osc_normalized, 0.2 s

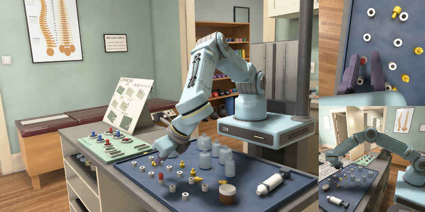R 696 158 78, 20 -53 -82, -94 -34 0, 21. Base. Camera 1108 762 373, -55 -81 -18, -82 57 -6

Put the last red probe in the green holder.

[0.028, 0.174, -0.005, 0.000, 0.000, 0.000, 0.41, 0.000, 0.000, 0.000]
